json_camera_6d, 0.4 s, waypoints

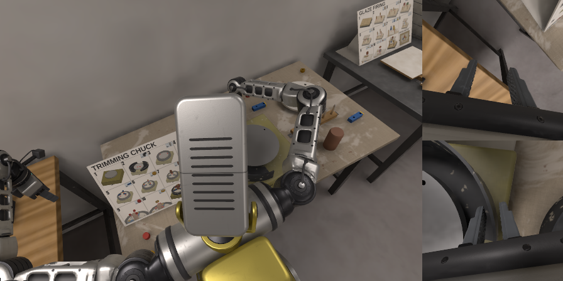R 68 -52 994, -17 80 58, -72 -50 48, 22. L -552 182 750, 12 58 80, 82 40 -41, 48. Base. Camera 895, -12 -58 -80
{"right": {"position": [0.068, -0.052, 0.994], "rotation": [-0.674, 0.338, -0.657, -0.719, -0.502, 0.480], "gripper": 0.022}, "left": {"position": [-0.552, 0.182, 0.750], "rotation": [0.562, -0.706, 0.430, 0.819, 0.402, -0.410], "gripper": 0.048}, "base": [0.000, 0.000, 0.000]}

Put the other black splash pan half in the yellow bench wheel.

{"right": {"position": [0.060, -0.094, 0.938], "rotation": [-0.674, 0.338, -0.657, -0.719, -0.503, 0.480], "gripper": 0.022}, "left": {"position": [-0.552, 0.182, 0.750], "rotation": [0.562, -0.706, 0.430, 0.819, 0.402, -0.410], "gripper": 0.048}, "base": [0.000, 0.000, 0.000]}
